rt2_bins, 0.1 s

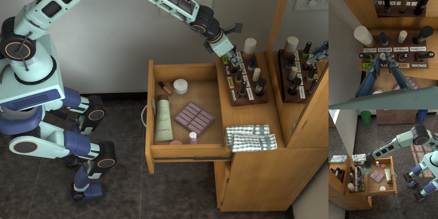R 744 -138 839, 51 1 -86, 2 -100 0, 17. Base. Camera 281 -912 1817, 12 55 -83, 95 -30 -6

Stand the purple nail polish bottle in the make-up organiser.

0 128 128 127 128 128 128 236 128 128 128
